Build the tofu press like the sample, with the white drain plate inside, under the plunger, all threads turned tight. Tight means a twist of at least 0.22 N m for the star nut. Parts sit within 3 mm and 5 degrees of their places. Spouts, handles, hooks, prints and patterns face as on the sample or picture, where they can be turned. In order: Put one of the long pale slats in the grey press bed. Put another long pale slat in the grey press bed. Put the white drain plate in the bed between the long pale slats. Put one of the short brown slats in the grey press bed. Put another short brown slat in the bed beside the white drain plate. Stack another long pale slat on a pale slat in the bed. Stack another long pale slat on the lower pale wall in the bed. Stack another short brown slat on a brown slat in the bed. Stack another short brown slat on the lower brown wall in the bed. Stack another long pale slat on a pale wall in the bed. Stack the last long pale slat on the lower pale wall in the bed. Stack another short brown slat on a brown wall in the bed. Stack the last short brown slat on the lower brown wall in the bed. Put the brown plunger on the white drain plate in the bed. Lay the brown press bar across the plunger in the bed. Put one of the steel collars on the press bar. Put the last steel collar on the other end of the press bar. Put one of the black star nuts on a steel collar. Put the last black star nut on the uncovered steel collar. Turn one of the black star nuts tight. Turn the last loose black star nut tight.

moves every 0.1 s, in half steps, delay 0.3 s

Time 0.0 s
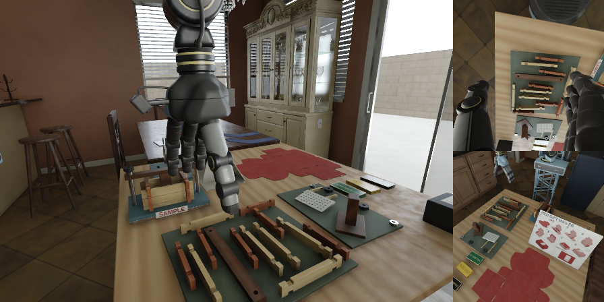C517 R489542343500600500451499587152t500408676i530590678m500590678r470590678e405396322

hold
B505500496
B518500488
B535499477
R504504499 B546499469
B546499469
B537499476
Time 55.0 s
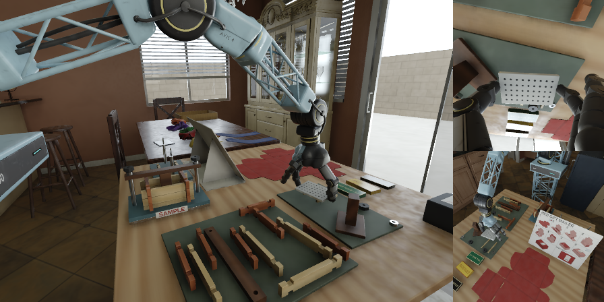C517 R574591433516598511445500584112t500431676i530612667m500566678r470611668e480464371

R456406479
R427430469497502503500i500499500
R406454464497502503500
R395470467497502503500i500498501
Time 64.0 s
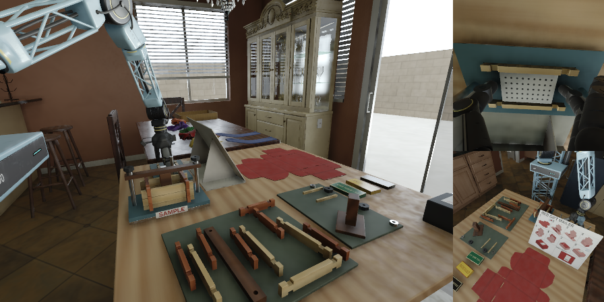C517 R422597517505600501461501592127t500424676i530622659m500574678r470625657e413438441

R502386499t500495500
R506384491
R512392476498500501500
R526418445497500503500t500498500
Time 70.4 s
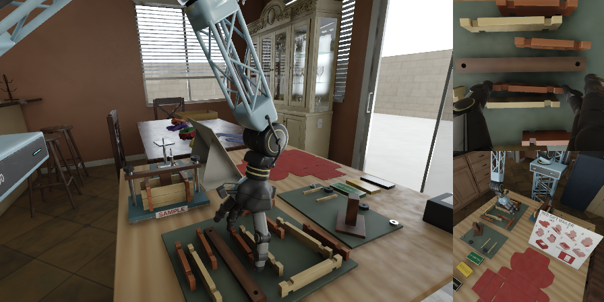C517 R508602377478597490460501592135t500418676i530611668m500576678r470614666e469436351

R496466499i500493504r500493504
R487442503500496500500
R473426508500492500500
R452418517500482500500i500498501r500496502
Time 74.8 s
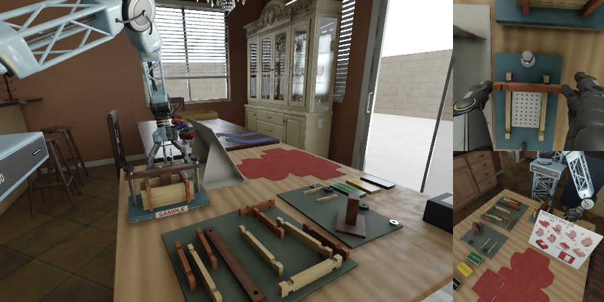C517 R430591503510597479408501460135t500418676i530597676m500576678r470597676e434446433

R499512506476500490500
R499510506476502490500
R499510504483500494500
R500510502
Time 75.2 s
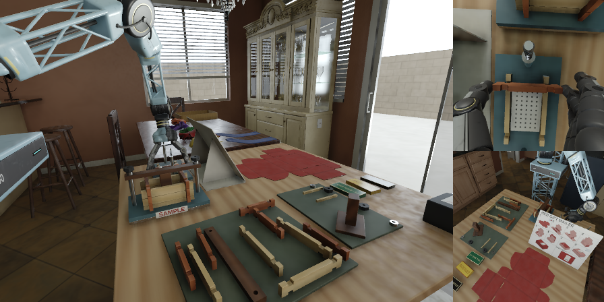C517 R430593503514594468408500460135t500418676i530597676m500576678r470597676e430451438

R502510499
R499508498
R499506498510500502500
R501506496519500507500
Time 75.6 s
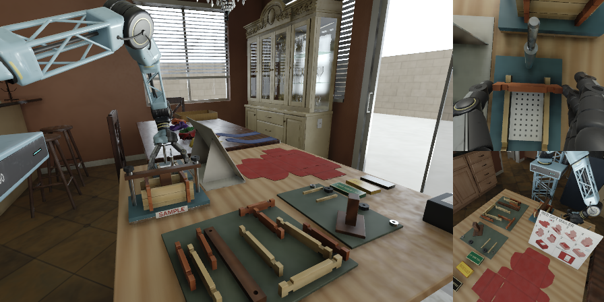C517 R430595504516591461408500460135t500418676i530597676m500576678r470597676e427456443

R504504493524500510500
R504506493524500510500
R503508495516500508500
R500506498
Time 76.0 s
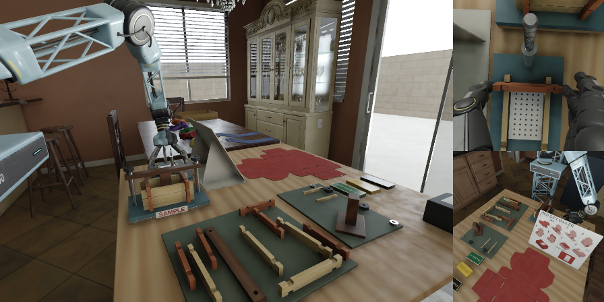C517 R430596503514594469408501461135t500418676i530597676m500576678r470597676e429454441

hold
R500500500
hold
hold
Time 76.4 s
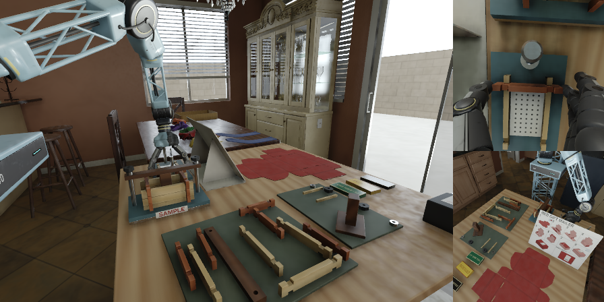C517 R430598503510597478408500461135t500418676i530597676m500576678r470597676e434450435

hold
hold
hold
Rt500507502m500490502r500499500
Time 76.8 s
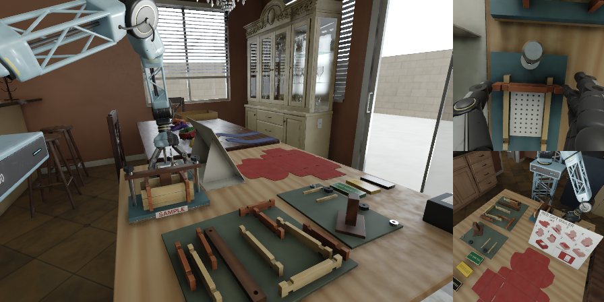C517 R430597503510597478408500461138t500417676i530597676m500578678r470598675e434450435

R500502500t500503501m500496501
R500500500t500499500m500501500r500501500
Rr500501500
R498498500t500499500m500501500
R500492500t500499500
R500476500t500498500m500502500
R500458500t500494501i500506497m500507500r500506497
R500434498t500494500i500515491m500508500r500514491
R500414498t500496500i500516490r500520487
R500398498t500500499i500515490r500518487
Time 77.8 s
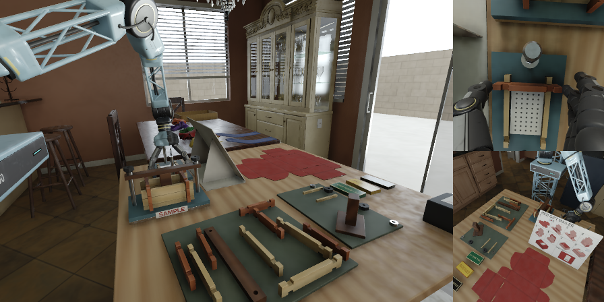C517 R430595503510597478408500461141t500415676i530598676m500579678r470598676e434447433

R500390498500502500500t500501500i500514489r500514489
R501388494i500511491r500508493
R506392483500506500500r500505496
R520416453501518502500i500504497r500503498
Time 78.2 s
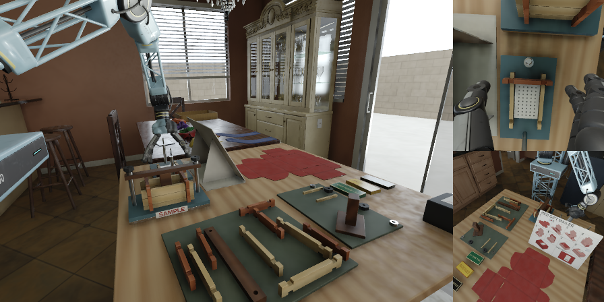C517 R430577503510597478408500461152t500411676i530615665m500587678r470617663e431435426

R534442424503528503500i500502498
R543472402505534503500
R543488395506534501500e518452414
R543504393506534501500e516458419
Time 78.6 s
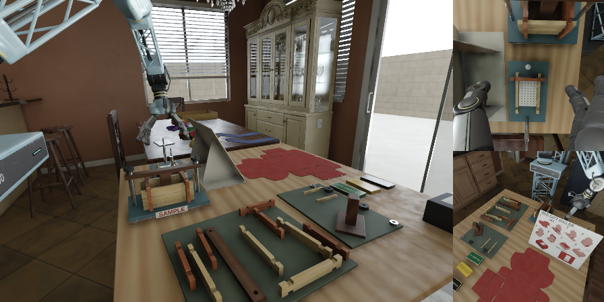C517 R432557497508597479405500468152t500411676i530624657m500587678r470625657e430421413

R545508394506534501500i500503497
R545510394506534501500i500503497
R543512393506534501500i500503497
R543512393506534501500i500506495
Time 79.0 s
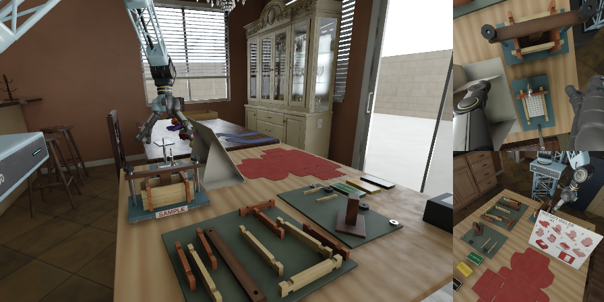C517 R440555479503598482401501489152t500411676i530619662m500587678r470625657e432414400

R543512393506534500500
R543510393504534499500
R543510393504534499500
R543512393504532499500
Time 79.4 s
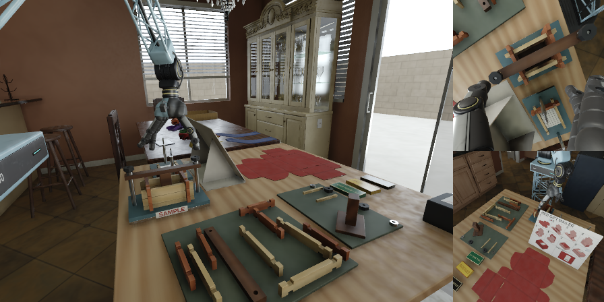C517 R449557457498599487401500513152t500411676i530618663m500587678r470625657e433407386

R543512393507532498500
R541512393505534497500
R541512395505534497500
R541516395505534497500
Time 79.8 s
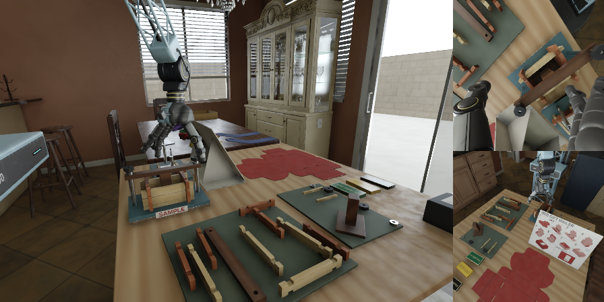C517 R458559435496600491407500537152t500411676i530624657m500587678r470625657e431401373

R542520397505534495500
R542524397505534495500
R540532399503532495500
R539540403503532495500
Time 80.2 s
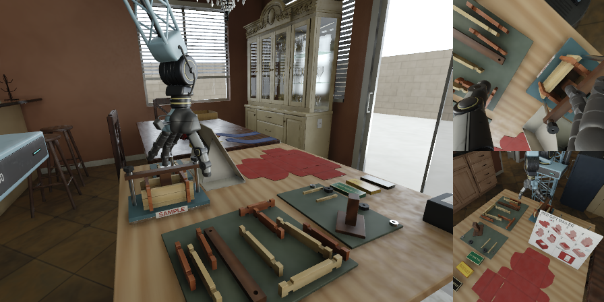C517 R467563411497600497420499561152t500411676i530624657m500587678r470624657e430398359

R538550408503534495500
R534564416503534495500
R529576427502534492500
R522580446502530492500
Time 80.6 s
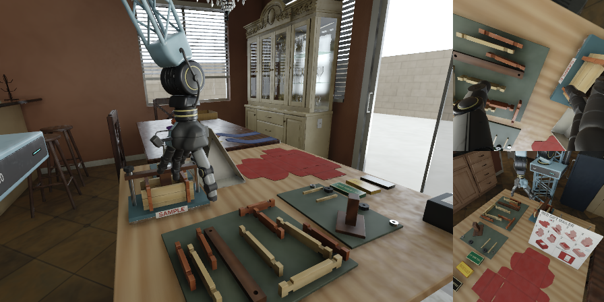C517 R475569393500600500435500576152t500411676i530624657m500587678r470624657e433399353

R513576466501526494500
R506564483501516496500
R503546495
R500522500499502498500
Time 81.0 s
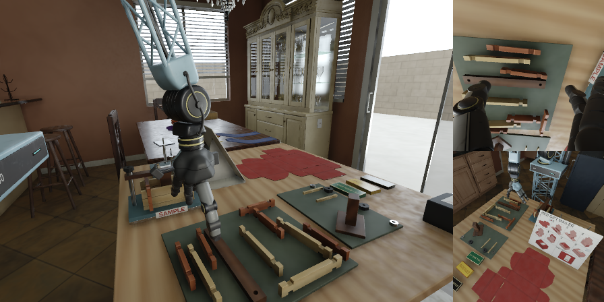C517 R481585377504600503457499590152t500411676i530624657m500587678r470624657e445409354

R500506500
hold
hold
R501514502
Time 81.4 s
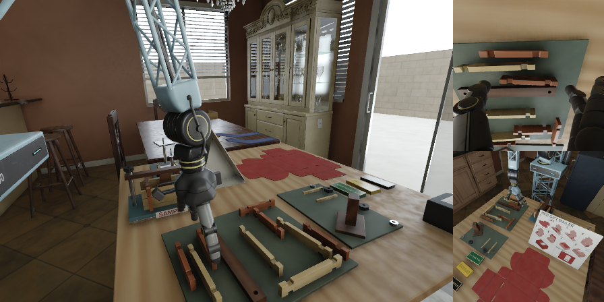C517 R482593376506600502462500592152t500411676i530624657m500587678r470624657e449413358

R503526503500498500500
R503532503
R501530502
R500526502
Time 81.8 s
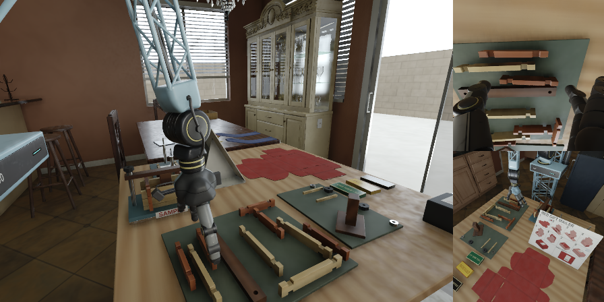C517 R482595376506600502462500592152t500411676i530624657m500587678r470624657e451415361

R500520500
R500512498
hold
hold
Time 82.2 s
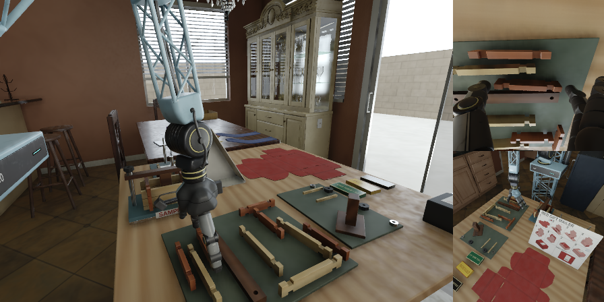C517 R483601377506600502461500592152t500411676i530624657m500587678r470624657e455419364

hold
Rt500501500m500498500
Rt500505500m500495500
Rt500508500m500492500
Rt500510500m500490500
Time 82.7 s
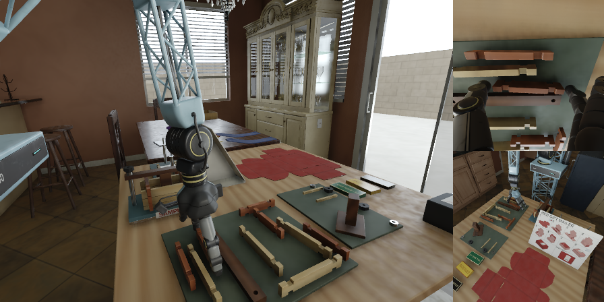C517 R483602376506600502461500592151t500411676i530624657m500586678r470624657e455420364

Rt500510500m500490500
Rt500502500m500499500
Rt500499501i500499501m500495502r500499501
Rt500502502i500495504m500489503r500495504
Ri500491508m500487503r500491508
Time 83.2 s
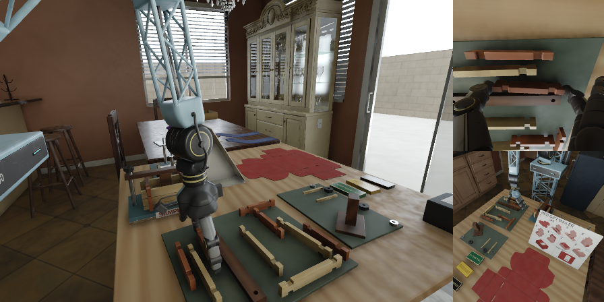C517 R483602376506600502461500592137t500419676i530624657m500579677r470624657e455420364

Rt500508502m500488502
Ri500492506r500492506
Ri500492506m500490501r500492506
Ri500492506r500492506
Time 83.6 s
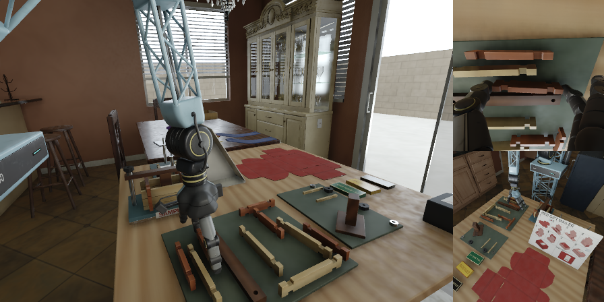C517 R483602376506600502461500592136t500417676i530617663m500576679r470617663e455420364

R500498500i500492505r500492505
R500484502i500496503m500489502r500496503
R498466501
R497442505i500498501r500498501
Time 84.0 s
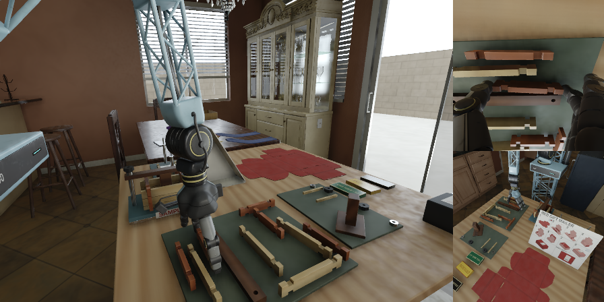C517 R483602376506600502461500592136t500418677i530609670m500577678r470609670e455419364

R493426511500498500500i500501500r500501500
R487410528500488500500
R479404544500478502500
R466410562500474502500
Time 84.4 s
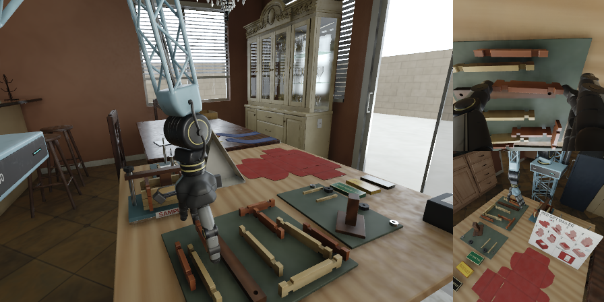C517 R482594377506600502461500592136t500418677i530605672m500577678r470605672e451414361

R457424572501472502500
R448438582502472500500
R442448584502472500500
R435458587500472502500
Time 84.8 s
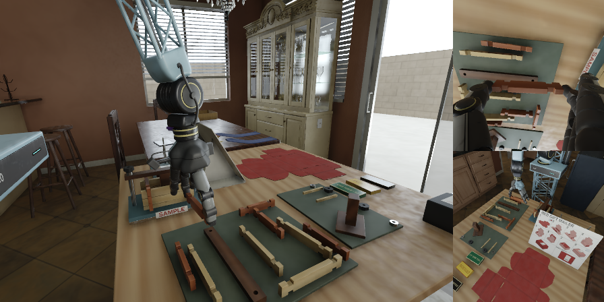C517 R476573389506600503445500584136t500418676i530607671m500577678r470607671e433400355

R432466588500472502500
R428474589501472502500
R426480589501472502500
R426484589502472500500
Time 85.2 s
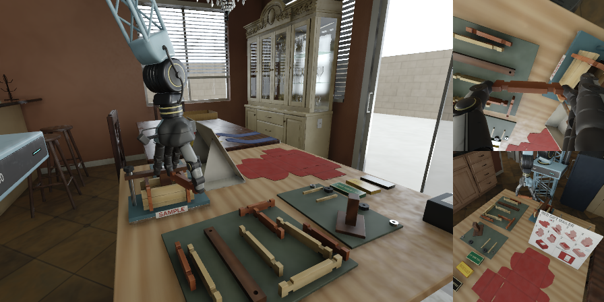C517 R463564406505600504430501571136t500418677i530607671m500577678r470607671e423394359

R428486589500472500500
R430488592500472500500
R435490595501472502500
R442492599501472502500
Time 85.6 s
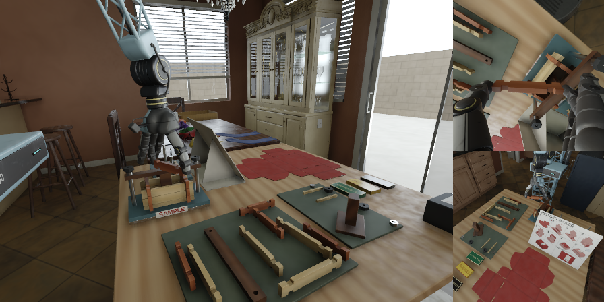C517 R448560425504600505417501556136t500418677i530607671m500577678r470607671e418392367

R447492602501472502500
R453492606502472500500
R460492610502472500500
R468490610500472500500
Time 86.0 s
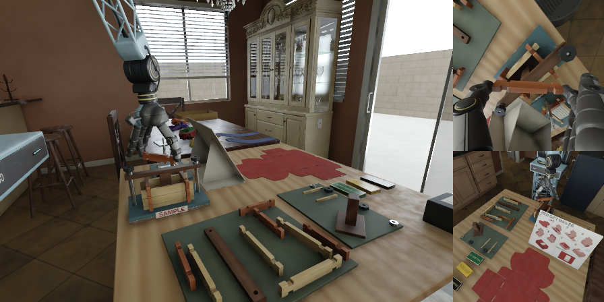C517 R435558445502600505408500538136t500418677i530607671m500577678r470607671e418394376

R474490613500474500500
R479490614502474500500
R485492616502472500500e522540559
R490492615502472500500
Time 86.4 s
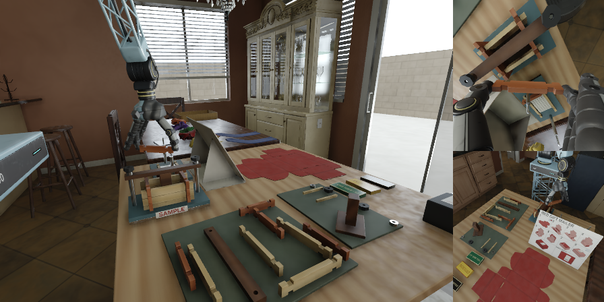C517 R428556467501600505402500519136t500418677i530607671m500577678r470607671e421400387

R490492615502472500500
R490490615502472500500
R490492615502472500500
R483494615500472498500
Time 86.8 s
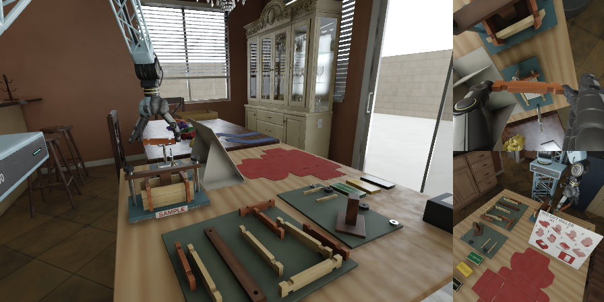C517 R425555491499600506400499499136t500418677i530607671m500577678r470607671e427409399

R482498613500474498500
R476508612502474499500
R474524605502474500500
R475554582502474500500
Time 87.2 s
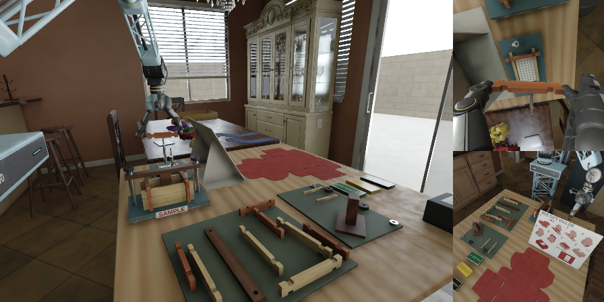C517 R422554515498600505402499480136t500418677i530607671m500577678r470607671e430421414

R481582557502478499500
R491604527502488499500
R496612507
R500608498
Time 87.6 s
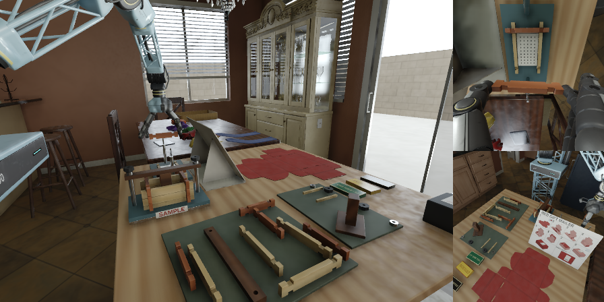C517 R418564532497600504407499463136t500418677i530607671m500577678r470607671e431437428

R501594496
R500570498
R500548498
R500524498
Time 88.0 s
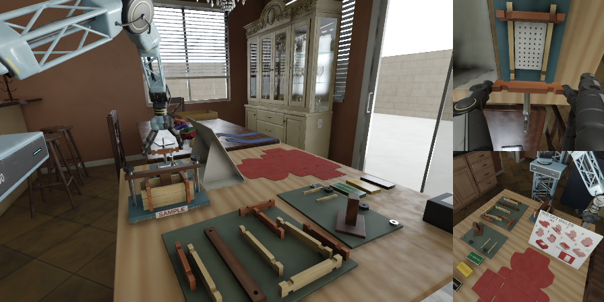C517 R417585533497600505408499461136t500418677i530607671m500577678r470607671e432449436

hold
hold
hold
hold
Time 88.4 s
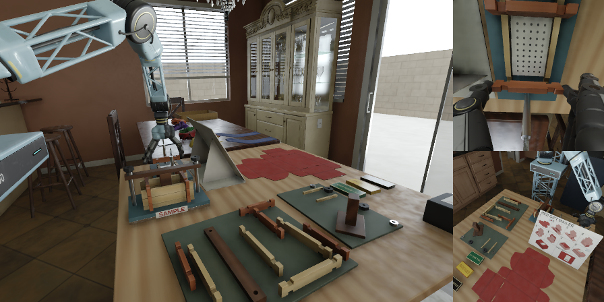C517 R417592533497600505408499461136t500418677i530607671m500577678r470607671e432452438

R500500498502500500500
R500502498507500504500
R501504494513500505500
R504506493515500506500
R504506493517500506500
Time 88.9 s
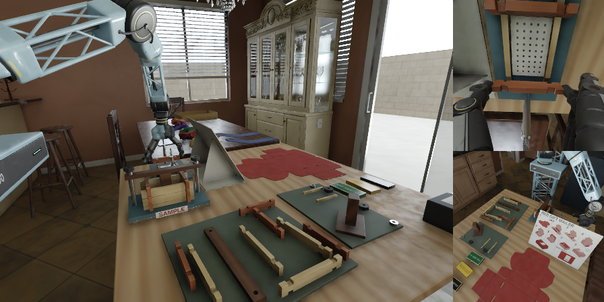C517 R417592533496600507408499461136t500418677i530607671m500577678r470607671e433452437

R503508495517500506500
R503508495517500506500
R499508496511498505500
R500508498
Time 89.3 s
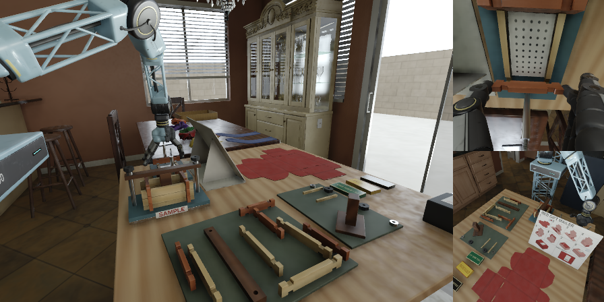C517 R418593532492598519408500461136t500418677i530607671m500577678r470607671e437450432

R500510500
R500510500498500500500
R498508500490500498500
R498506501483500494500
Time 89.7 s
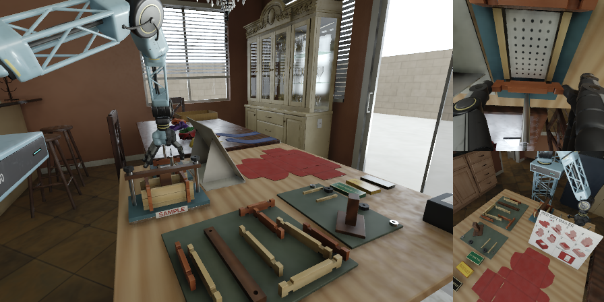C517 R418595532490597523408500461136t500418677i530607671m500577678r470607671e439450431

R498506508478500490500
R498506508476500488500
R497506503484500492500
R498506501
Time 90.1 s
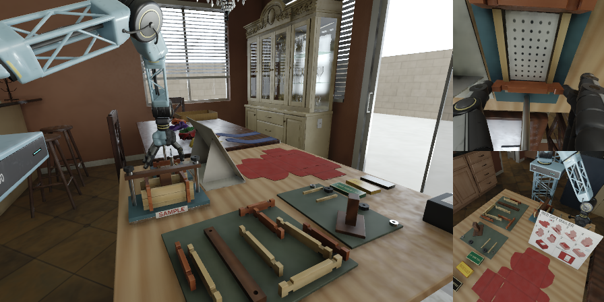C517 R418597532494599513408500461136t500418677i530607671m500577678r470607671e436453435

R502504499
R500504498498500500500
hold
hold
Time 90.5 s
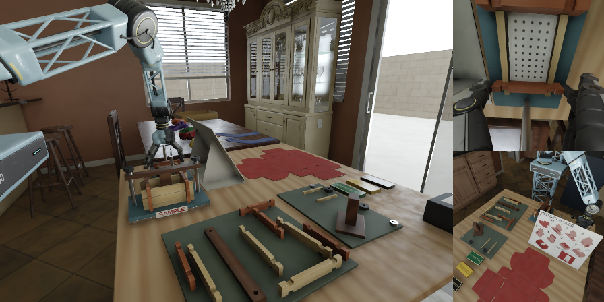C517 R417598533497600506408500460136t500418677i530607671m500577678r470607671e432455439

R500500500
hold
R500500500
hold
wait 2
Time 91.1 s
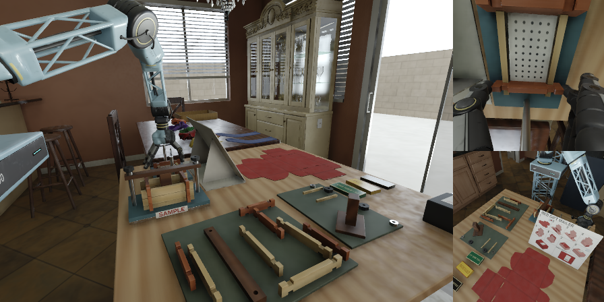C517 R417598533497600505408500460135t500418676i530607671m500577678r470607671e432456440

Rt500503501i500501500m500494501r500501500
R500502500t500501500m500500501
Rt500499500m500501500
R500500500i500500501r500500501
R500496498t500498500i500498502m500501500r500498502
R500492498i500499501r500499501
R500482500t500496501m500504500
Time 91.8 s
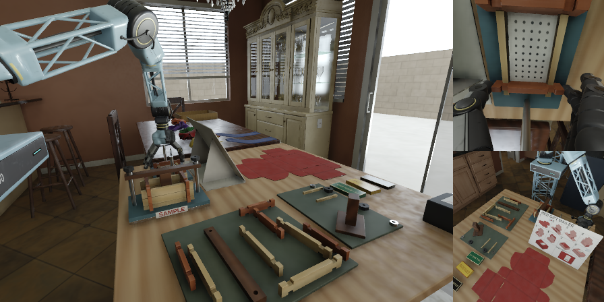C517 R417598533497600505408500460139t500417676i530608671m500579678r470607671e432456440

R500472500i500507495m500505500r500507495
R500468500t500497500i500512491m500505500r500512491
R499472498i500510493r500510493
R498484500t500500499i500516488r500516488
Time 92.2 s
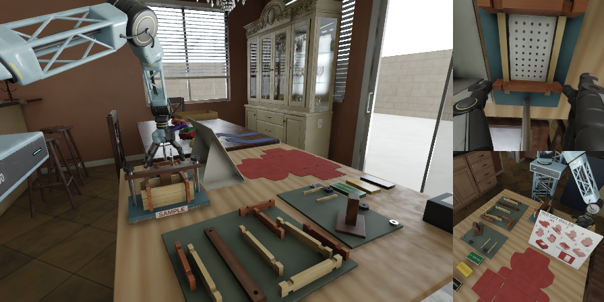C517 R417595533497600505408500460146t500413677i530606671m500582678r470606671e432454439

Ri500512490r500512490
hold
Ri500505496r500505496
hold
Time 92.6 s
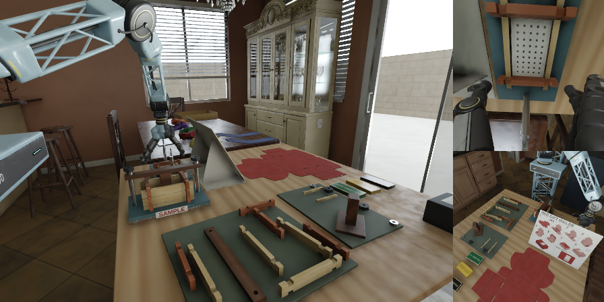C517 R417591533497600505408500460150t500413676i530619662m500585678r470619662e432451437

Rt500499500i500499500m500501500r500500499
Rt500497500i500487509m500503500r500487509
Rt500496500i500475516m500504500r500475516
Rt500496500i500473516m500504500r500472516
